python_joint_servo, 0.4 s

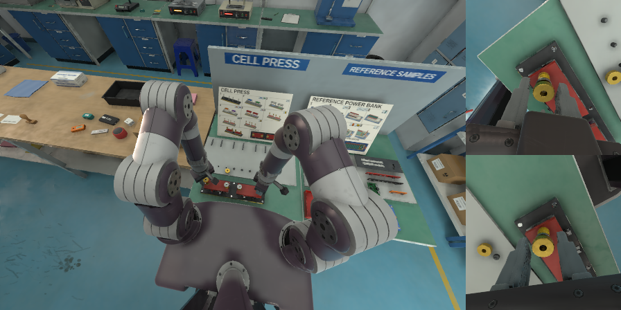R joints -26 11 48 115 -1 6 -43, 283 -80 917, 0 0 -100, -94 34 0, 37. L joints 1 15 43 124 13 -1 32, 284 195 916, 0 0 -100, 71 -70 0, 37. Torso joints 777. Base. Camera 9 12 1639, 52 9 -85, 16 -99 0
right.servo_j([-0.455, 0.199, 0.842, 2.002, -0.010, 0.100, -0.759])
right.gripper.move(0.037)
left.servo_j([0.021, 0.253, 0.745, 2.160, 0.221, -0.023, 0.550])
left.gripper.move(0.037)
torso.move(0.777)
base.move(0.000, 0.000, 0.000)

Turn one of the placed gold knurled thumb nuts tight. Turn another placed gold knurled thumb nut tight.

right.servo_j([-0.453, 0.206, 0.831, 2.014, -0.035, 0.084, -1.662])
left.servo_j([0.021, 0.236, 0.766, 2.141, 0.670, -0.005, 1.024])
